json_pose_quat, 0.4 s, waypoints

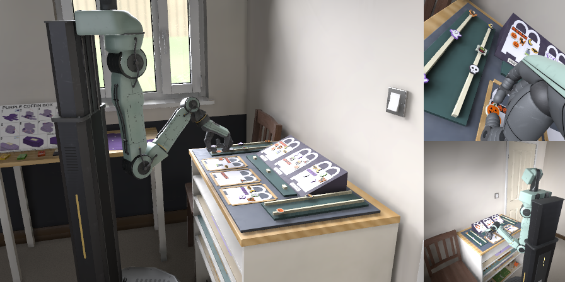R 404 242 39, 1 0 -100, 99 13 2, 9, tips 22 36 129, 24 75 131, 8 53 83, -13 50 74. Base. Camera 495 -1429 619, -7 95 -30, 100 7 -2
{"arm": {"position": [0.404, 0.242, 0.039], "rotation": [0.004, 0.658, 0.753, 0.007], "gripper": 0.009, "thumb": [0.022, 0.036, 0.129], "index": [0.024, 0.075, 0.131], "middle": [0.008, 0.053, 0.083], "ring": [-0.013, 0.050, 0.074]}, "base": [0.000, 0.000, 0.000]}

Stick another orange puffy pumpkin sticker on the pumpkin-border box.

{"arm": {"position": [0.392, 0.194, 0.027], "rotation": [0.007, 0.653, 0.757, 0.011], "gripper": 0.007, "thumb": [0.022, 0.036, 0.127], "index": [0.024, 0.072, 0.130], "ring": [-0.013, 0.049, 0.074]}}
